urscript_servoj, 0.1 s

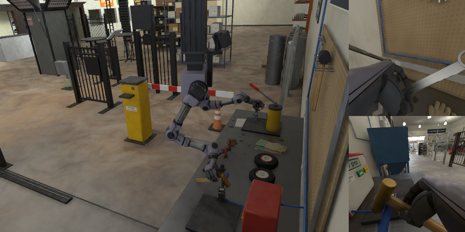R joints -36 8 107 -50 -80 157, 204 -468 131, 48 -43 -77, -60 -79 7, 13, tips 15 30 124, 21 58 125, 5 57 125, -12 57 122, -31 62 109. L joints -5 22 118 11 -51 57, 527 332 293, 49 -43 -76, -80 -56 -20, 6, tips 15 -30 109, 22 -57 110, 5 -45 63, -12 -43 55, -28 -40 50. Torso joints 694. Base. Camera 267 -1780 1196, -22 88 -42, 97 22 -5
servoj([-0.6292, 0.1390, 1.8723, -0.8670, -1.4015, 2.7481]) # right
rq_move(221) # right
set_thumb([0.015, 0.030, 0.124]) # right
set_index([0.021, 0.058, 0.125]) # right
set_middle([0.005, 0.057, 0.125]) # right
set_ring([-0.012, 0.057, 0.122]) # right
set_little([-0.031, 0.062, 0.109]) # right
servoj([-0.0891, 0.3778, 2.0629, 0.1983, -0.8951, 1.0015]) # left
rq_move(240) # left
set_thumb([0.015, -0.030, 0.109]) # left
set_index([0.022, -0.057, 0.110]) # left
set_middle([0.005, -0.045, 0.063]) # left
set_ring([-0.012, -0.043, 0.055]) # left
set_little([-0.028, -0.040, 0.050]) # left
set_torso([0.694])
set_base([0.000, 0.000, 0.0000])

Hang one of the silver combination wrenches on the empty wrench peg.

servoj([-0.6575, 0.1189, 1.9445, -0.9147, -1.4173, 2.7429]) # right
rq_move(254) # right
set_thumb([0.018, 0.060, 0.112]) # right
set_index([0.020, 0.042, 0.118]) # right
set_middle([0.005, 0.049, 0.121]) # right
set_ring([-0.011, 0.051, 0.119]) # right
set_little([-0.032, 0.062, 0.109]) # right
rq_move(255) # left
set_thumb([0.018, -0.041, 0.103]) # left
set_index([0.021, -0.051, 0.107]) # left
set_little([-0.027, -0.040, 0.050]) # left
set_base([0.000, 0.000, 0.0001])
